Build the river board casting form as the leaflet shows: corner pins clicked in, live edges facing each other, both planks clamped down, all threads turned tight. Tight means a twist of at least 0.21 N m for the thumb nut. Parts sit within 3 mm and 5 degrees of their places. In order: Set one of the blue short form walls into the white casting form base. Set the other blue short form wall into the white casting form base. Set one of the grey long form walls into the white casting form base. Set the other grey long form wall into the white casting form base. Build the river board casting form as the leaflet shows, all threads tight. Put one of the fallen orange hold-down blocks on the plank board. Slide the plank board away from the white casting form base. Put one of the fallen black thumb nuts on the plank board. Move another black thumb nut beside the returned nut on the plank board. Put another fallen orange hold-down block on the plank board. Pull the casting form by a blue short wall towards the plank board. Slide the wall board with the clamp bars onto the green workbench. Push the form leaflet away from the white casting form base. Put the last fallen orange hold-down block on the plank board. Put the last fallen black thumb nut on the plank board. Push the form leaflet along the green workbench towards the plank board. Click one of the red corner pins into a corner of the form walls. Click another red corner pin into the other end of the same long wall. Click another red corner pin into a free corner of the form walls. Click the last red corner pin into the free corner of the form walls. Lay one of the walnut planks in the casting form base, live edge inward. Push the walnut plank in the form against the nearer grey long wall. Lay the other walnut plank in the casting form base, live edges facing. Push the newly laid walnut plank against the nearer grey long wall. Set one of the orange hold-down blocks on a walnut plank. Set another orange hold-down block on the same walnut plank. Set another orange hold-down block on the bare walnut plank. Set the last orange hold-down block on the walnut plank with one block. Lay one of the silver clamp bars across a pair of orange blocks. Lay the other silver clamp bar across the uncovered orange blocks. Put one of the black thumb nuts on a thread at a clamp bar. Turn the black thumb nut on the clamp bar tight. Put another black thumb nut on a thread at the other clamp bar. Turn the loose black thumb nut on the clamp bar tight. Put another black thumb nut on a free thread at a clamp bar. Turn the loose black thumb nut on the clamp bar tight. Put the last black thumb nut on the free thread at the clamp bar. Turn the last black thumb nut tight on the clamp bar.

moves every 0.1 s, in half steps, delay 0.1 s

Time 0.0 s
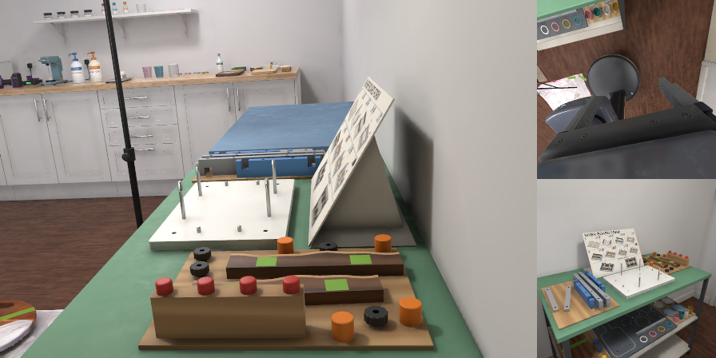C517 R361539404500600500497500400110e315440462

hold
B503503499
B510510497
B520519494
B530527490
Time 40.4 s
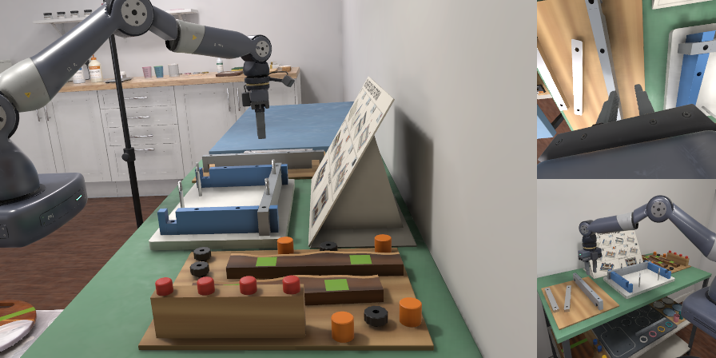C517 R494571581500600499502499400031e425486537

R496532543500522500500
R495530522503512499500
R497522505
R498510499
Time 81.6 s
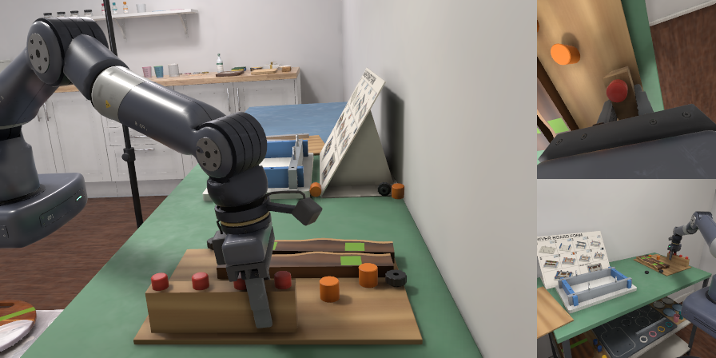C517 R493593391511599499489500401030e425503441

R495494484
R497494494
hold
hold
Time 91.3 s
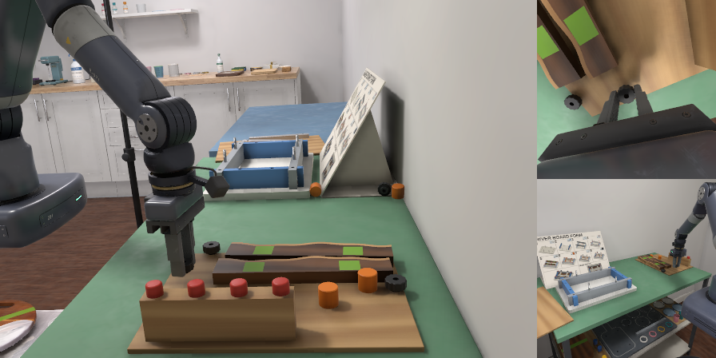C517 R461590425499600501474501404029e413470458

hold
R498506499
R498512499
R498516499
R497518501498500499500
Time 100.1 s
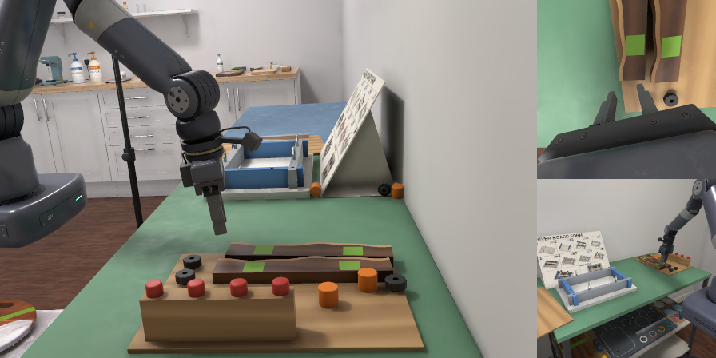C517 R477582449511599505509504400038e414464470

R595490568508488475500
R596488566507488474500
R593488564507488474500
R594486567507490474500
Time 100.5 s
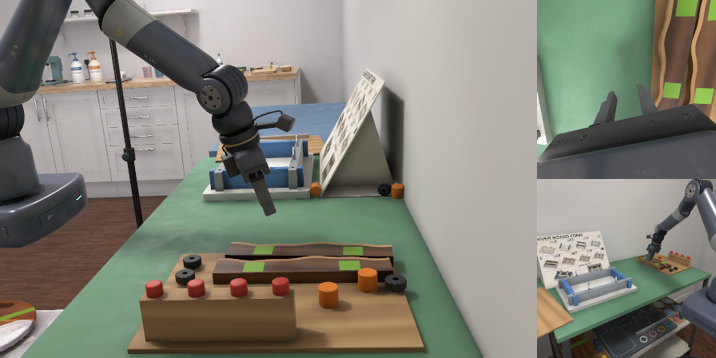C517 R499580464528595511519506402038e420468475

R594488567505490473500
R592486566505488473500
R594486567505488473500
R593486564505490473500
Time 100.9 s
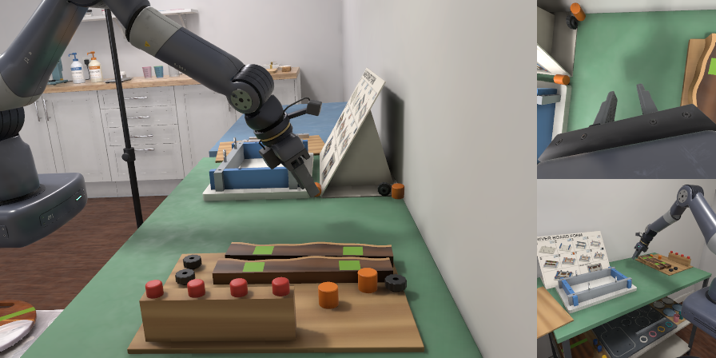C517 R520577479545588518529506404038e426473481

R593488564503490472500
R586494560502492474500
R574504552502494479500
R555514538502494483500
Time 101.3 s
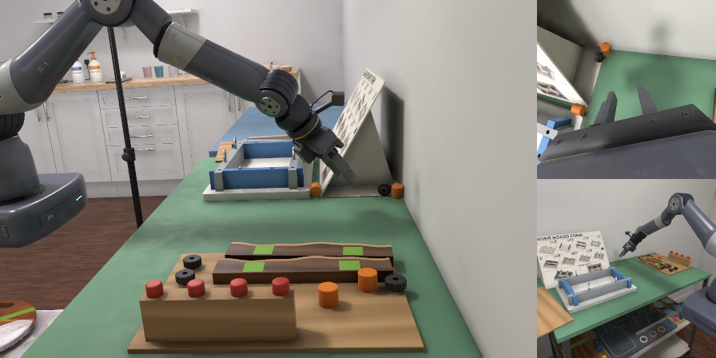C517 R539576492559578524536502407038e433482486

R528520519501496489500
R511518506
hold
R498504499
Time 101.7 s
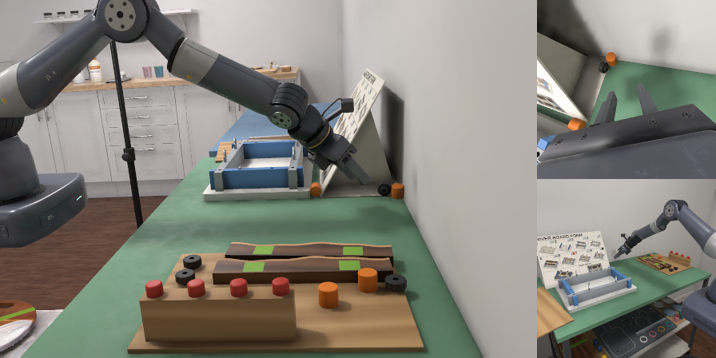C517 R545580497563574525538500407038e438489488

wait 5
R496498498
hold
hold
hold
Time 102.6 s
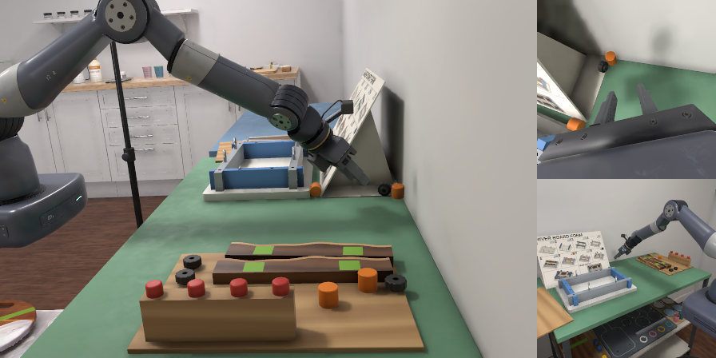C517 R545580496563574525538500407038e438490488

R498484499500500500504
R496472503
R489464512500504509500
R484464523501508519500
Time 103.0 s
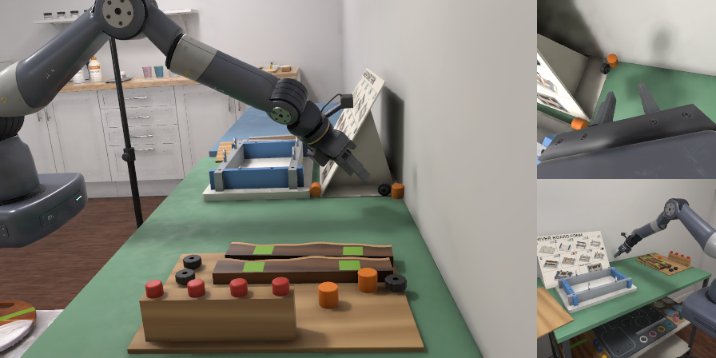C517 R545577497562574525537500407042e437488488

R478474534500512525500
R473490538499516529500
R472500542499518531500
R470506541499518531500
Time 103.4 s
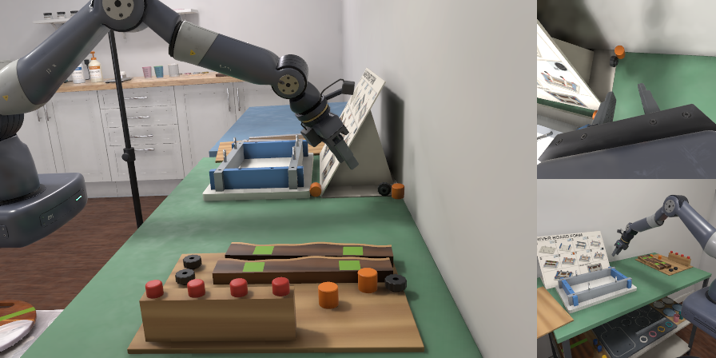C517 R540573505549585520527506404042e435484494

R470510541497518532500
R469508542495518531500
R470508541496518529500
R470508541496520529500
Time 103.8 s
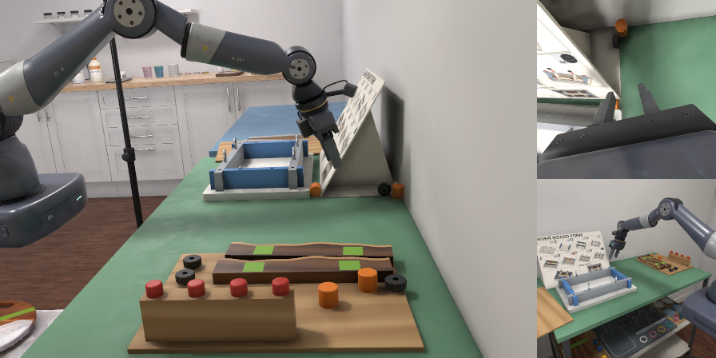C517 R534575514529595512512508401042e437488500

R470508541493520530500
R471510539491518529500
R472518537492518525500
R474526532493516521500
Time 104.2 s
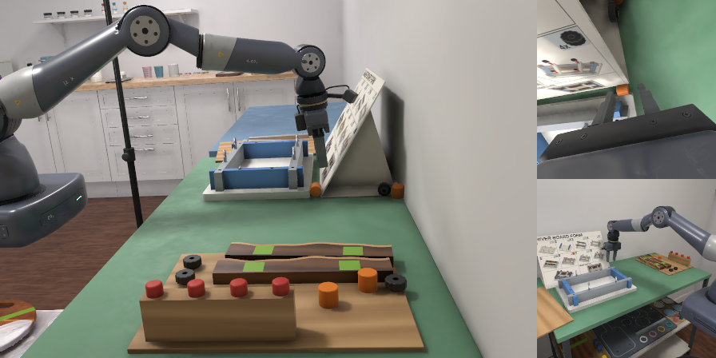C517 R528577523509600503496504400042e441496508

R483528520494510515500
R491524509498504508500
R495514502
hold
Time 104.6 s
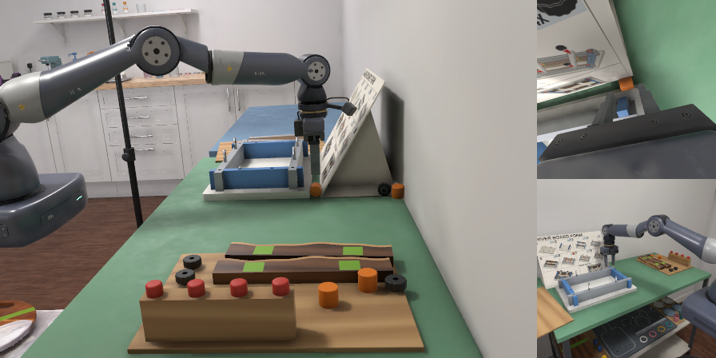C517 R525583527499600500489500401042e443506512

R498500499
hold
hold
hold
R499506497
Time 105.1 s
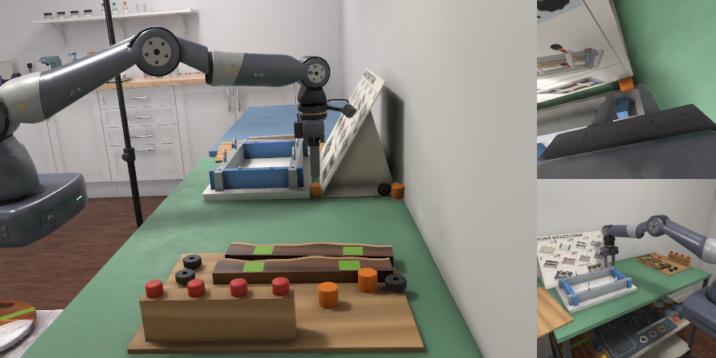C517 R525584527500600500489500401042e443507512

R497516496
R497526496
R496530498
R496528498
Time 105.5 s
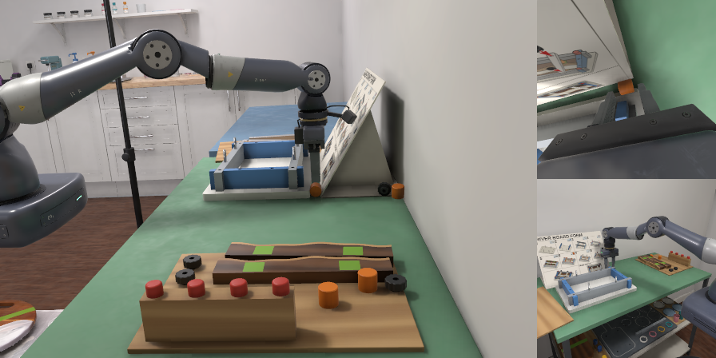C517 R525588527500600500489500401042e444508512

R498522499
R498516499
R498512499
R498506499
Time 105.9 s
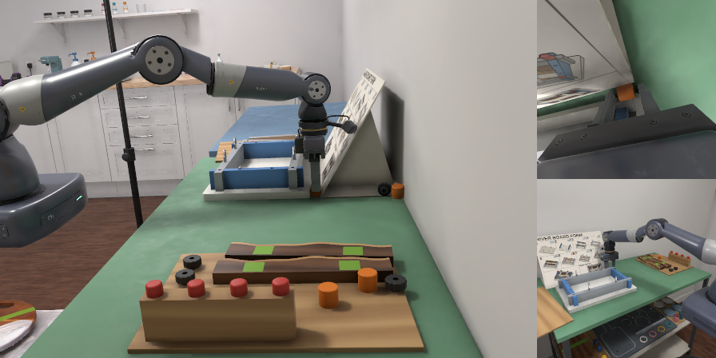C517 R525593527500600500489500401042e444511512

R498502499
hold
hold
R497498496500502500460
R497498496500502500460
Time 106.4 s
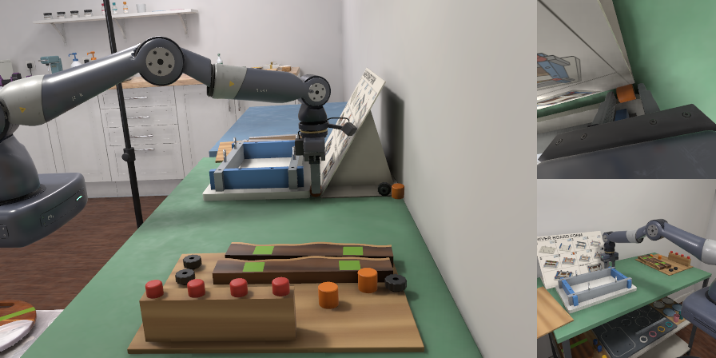C517 R525594527500600500489500401042e445511512

R498498499500500500463
hold
R498496499
R498484499
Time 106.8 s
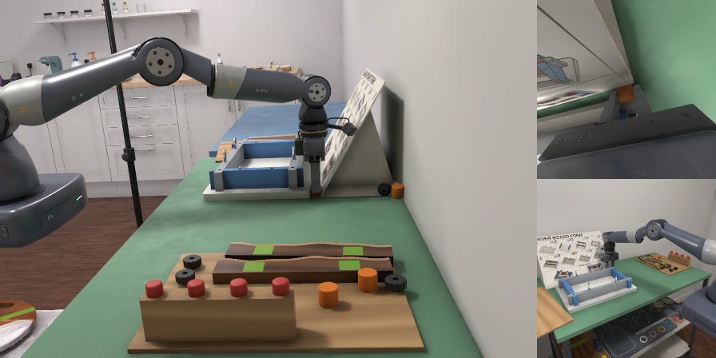C517 R525594526499600500488500401027e445512512

R498470499
R497456496
R494446490
R486452470
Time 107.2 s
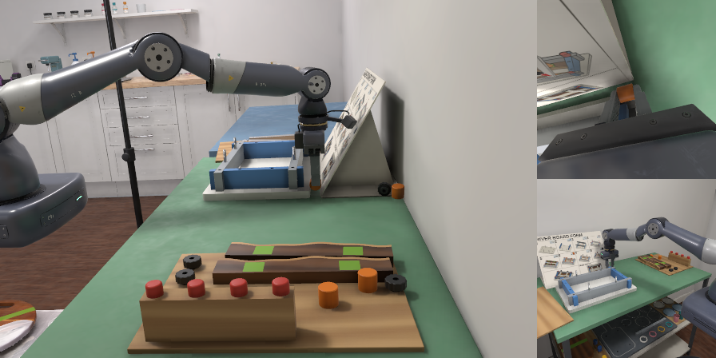C517 R525588526500600500488500401027e444509512

R475466449
R465480425
R459488411
R456492403
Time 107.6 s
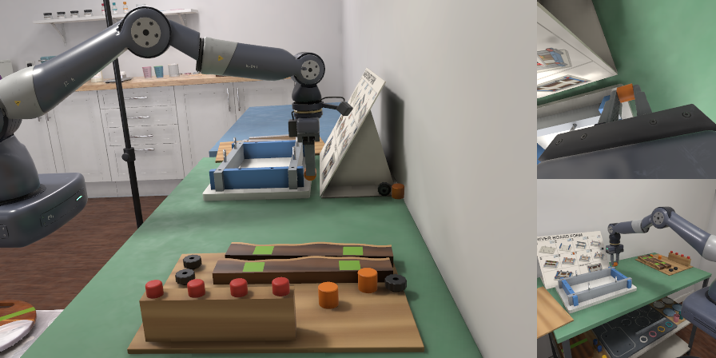C517 R520581516500600500488500401027e440495506

R454492402
R454494402
R456496407
R460504412
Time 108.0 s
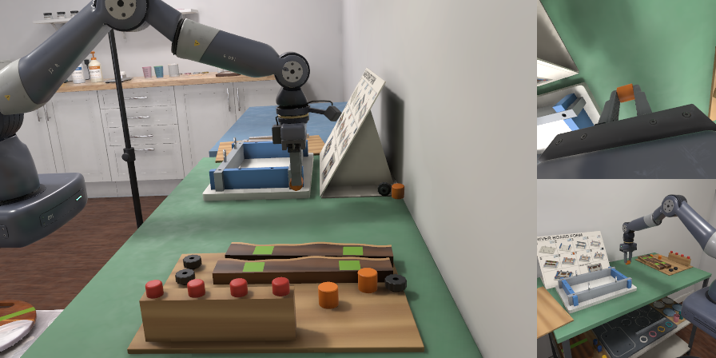C517 R511580495500600500489500401027e435483495

R464514422
R474530446
R484544469
R492542485
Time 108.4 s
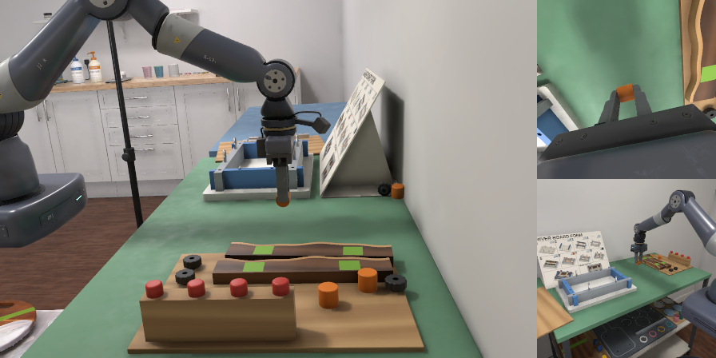C517 R504583479500600500488500401027e432480487

R496530495
R497516501
R499506502
hold
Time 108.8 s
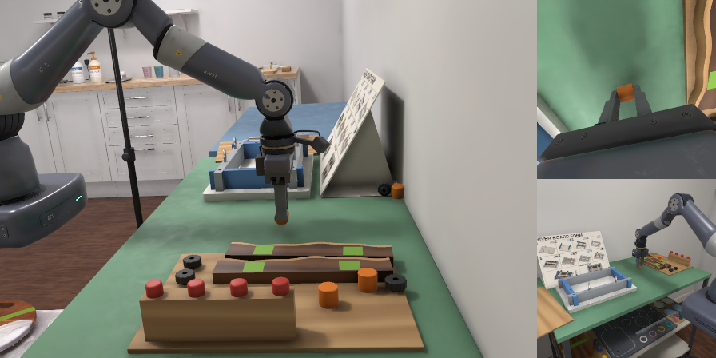C517 R503590477499600500489500401027e434483486

R498498499
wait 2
R498508499
R498518499
R500518500
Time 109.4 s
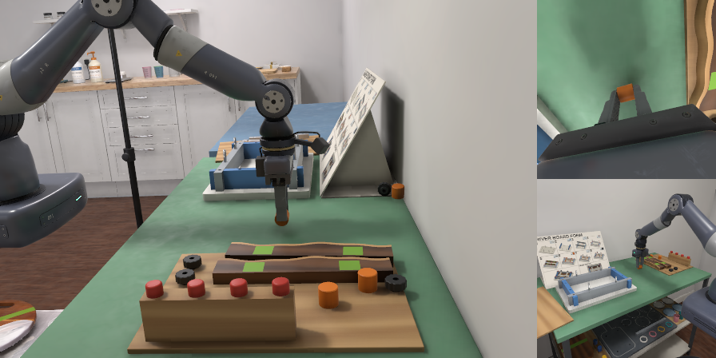C517 R503591477499600500489500401027e434483486

R500510500
R497504501
R497502501
R498500499
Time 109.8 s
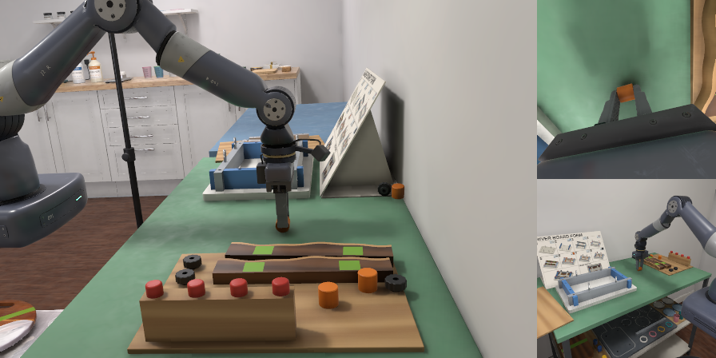C517 R503594477499600500488500401027e435485486

hold
hold
R498500499501498498517
hold
R498500499500500500500
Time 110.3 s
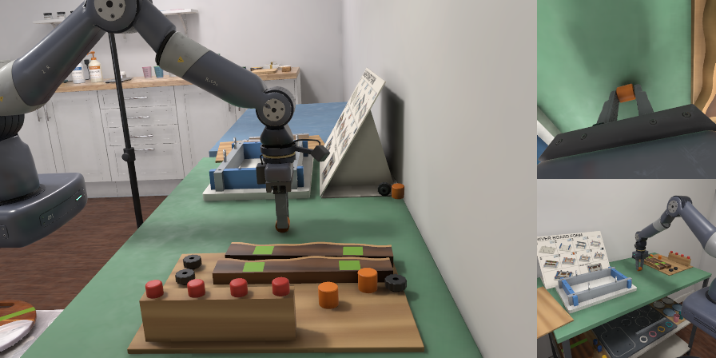C517 R503595477500600500489500401035e435485486

hold
R498490499
R498478499
R497466501
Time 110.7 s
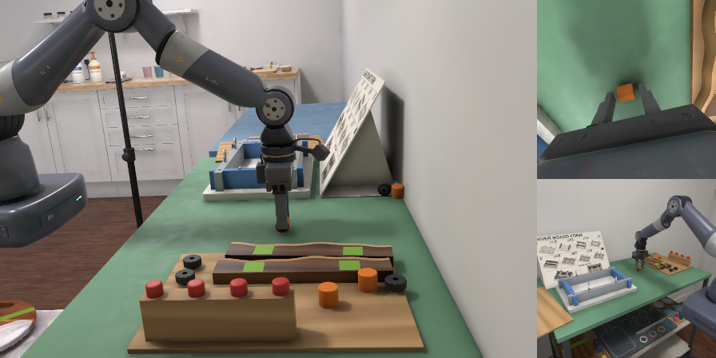C517 R503593477500600500489500401044e435485486

R497460501498502499500
R498466499496510500500
R498480499490522502500
R500490500484528501500
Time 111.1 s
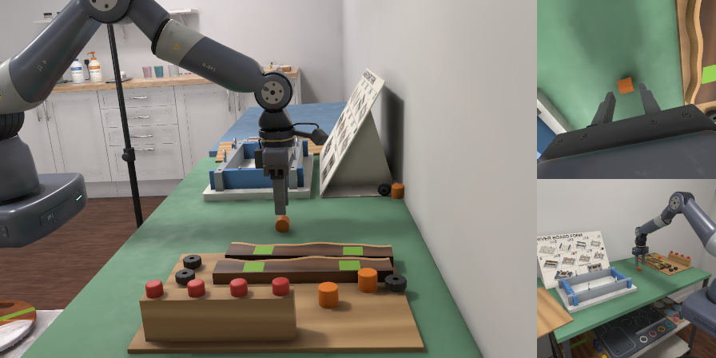C517 R503586477499600498483498401044e433481486

R499496502483532498500
R498498499483534498500
R496498498483534498500
R496498498482534495500
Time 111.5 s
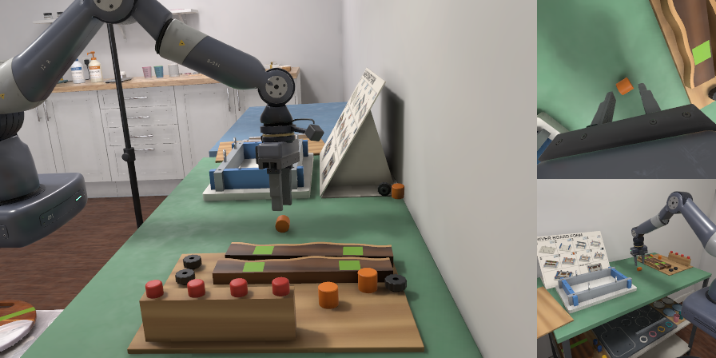C517 R503586477498599485460485409044e433481490

R497496501482532495500
R497496501482532495500
R498498499483532493500
R498498499482532491500
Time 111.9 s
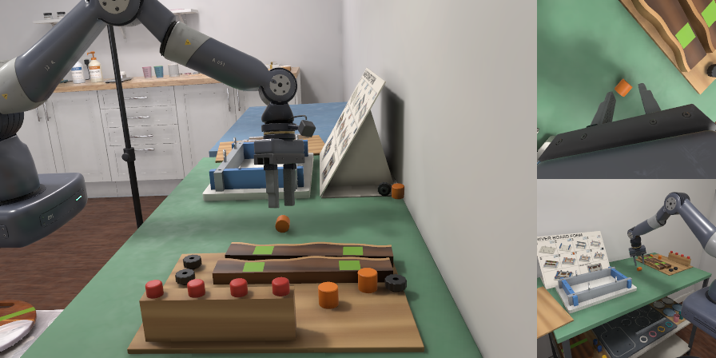C517 R503585477496596472439476425044e434482494

R498498499480534490500
R497498501482532491500
R497496501483530489500
R498496499481530488500
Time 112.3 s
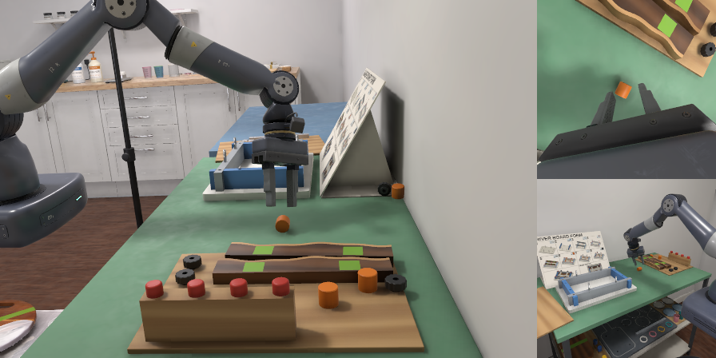C517 R502585477495592460421472446044e435483498

R498496499480530487500
R498496499481530485500
R497496501481530484500
R497496501481530484500
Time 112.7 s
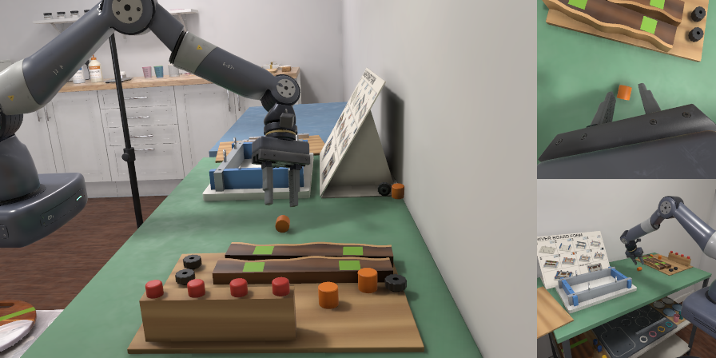C517 R503584478494586449408475469044e436486502

R497496501481528484500
R497496501481526484500
R497496501481526481500
R498496499481526481500
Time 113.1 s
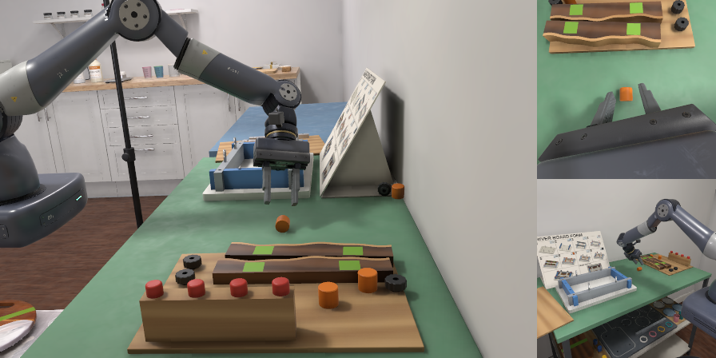C517 R502584478492578438401485493044e437489505

R498498499481524481500
R498502499486518484500
R498510499492512489500
R498510499496506495500
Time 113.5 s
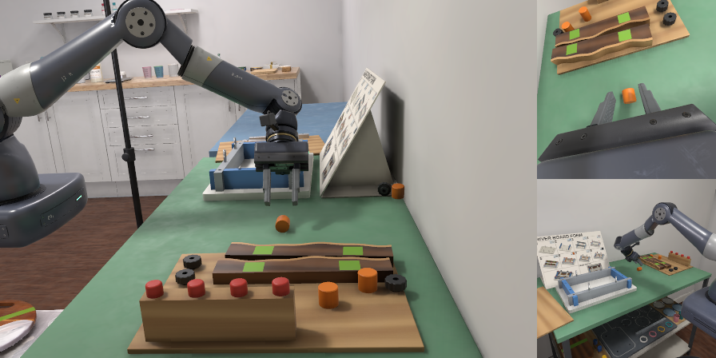C517 R502584478492571430400498510044e439492508

R498506499
hold
hold
hold
R497508496
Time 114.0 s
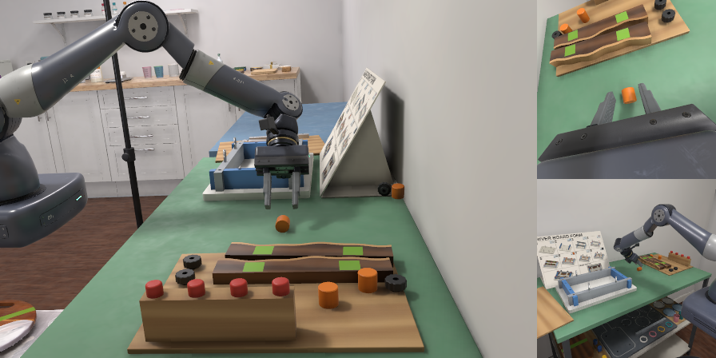C517 R502586478491570430401499511044e439494509

R497516492
R497524489500502500500
R498526490
R499526493
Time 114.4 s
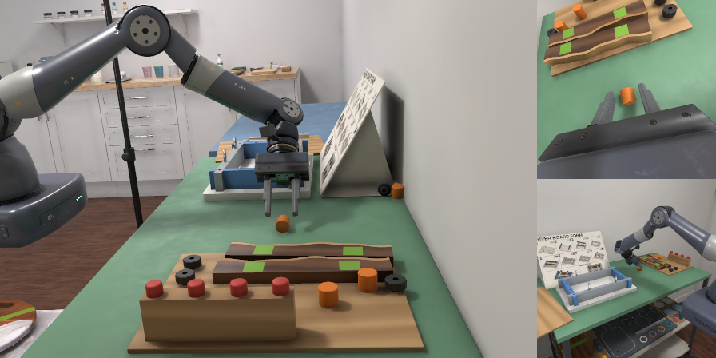C517 R502590477491570430401499512044e440496508

R497522496
R498516499
R498510499
R498508499
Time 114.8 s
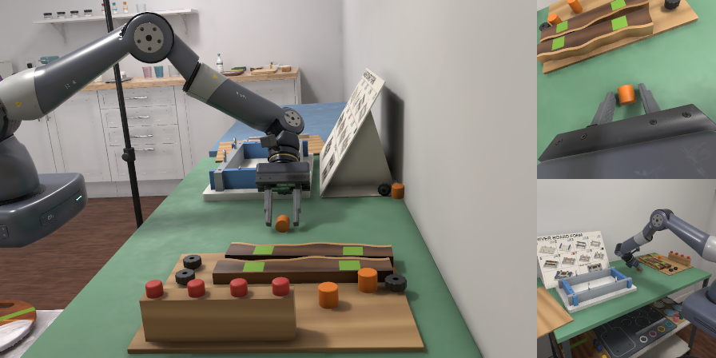C517 R502595476491570430401499512044e442500508

hold
R498500499
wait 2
R498498499501500498460
R498498499500500500460
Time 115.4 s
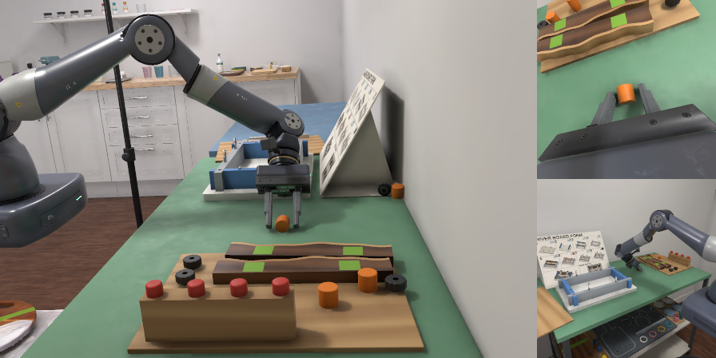C517 R502596476491570430401499512044e442501508

R498498499500500500460
R498500499500500500465
hold
hold
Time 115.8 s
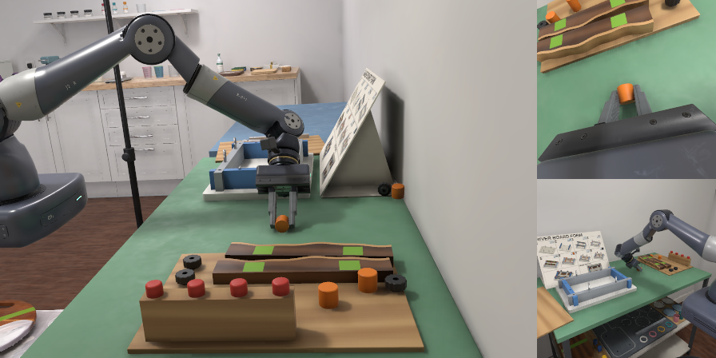C517 R502596476491571430401499512027e442501508

R498492499
R498478499
R496466495501498503500
R492458489503496508500
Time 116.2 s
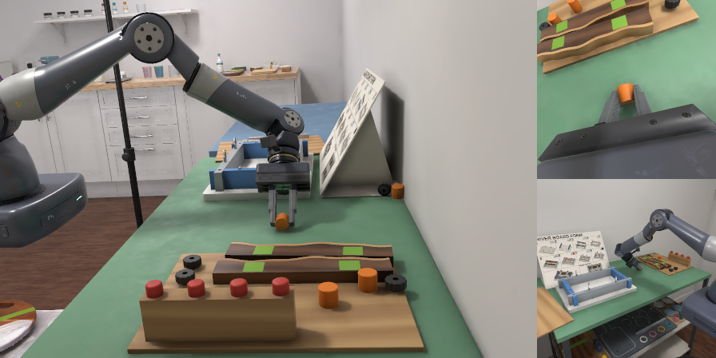C517 R502594476491570430401499512026e442499508

R486460479505490516500
R482474470509484523500
R477486466510482528500
R476492463511482531500
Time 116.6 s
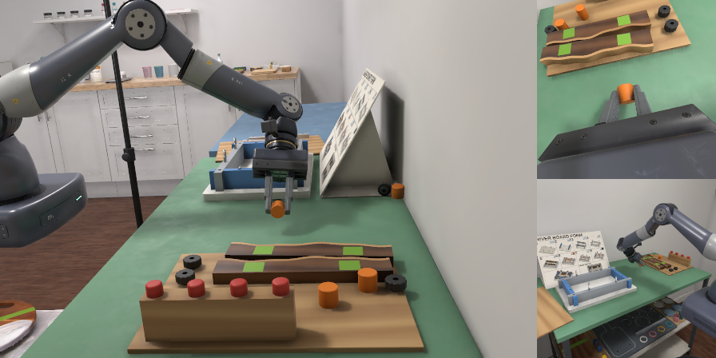C517 R500586472488572432401488504026e439493505

R477496466512482529500
R476498465512480529500
R476498465512480529500
R476498463513480527500
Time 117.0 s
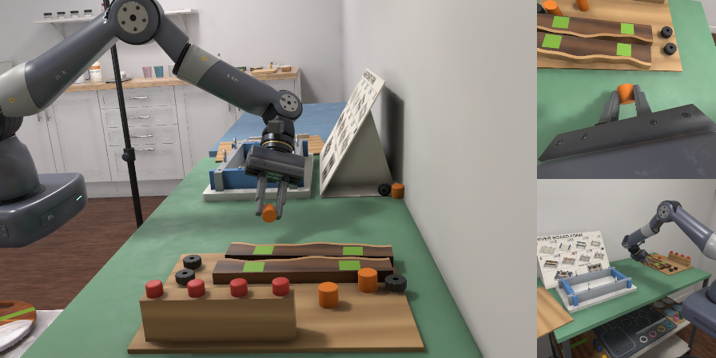C517 R495585465481574436407466488026e438490499

R478498464515480528500
R477498466515480528500
R477498466514480525500
R476498465516480526500
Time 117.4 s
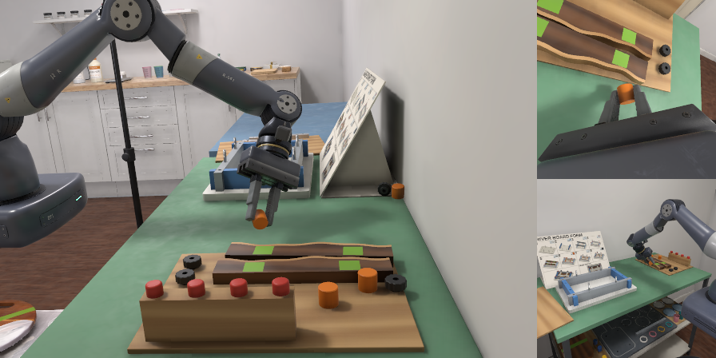C517 R491585457474576440419449470026e438489494

R476496463516480526500
R476496463516480526500
R477498466516480526500
R477498466517480524500
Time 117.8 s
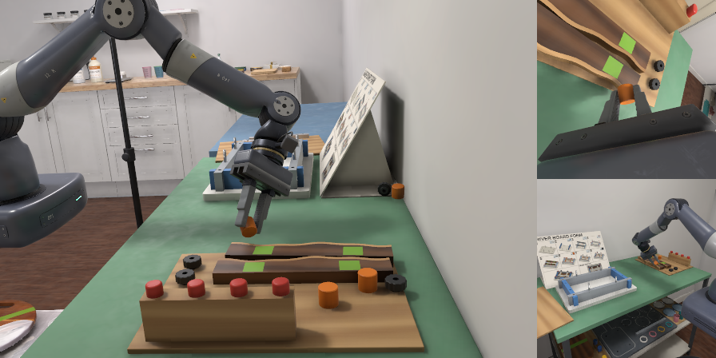C517 R486585449468577445436440452026e437488488

R477498466517480524500
R477496466518478525500
R477496466519480524500
R476496465519480524500
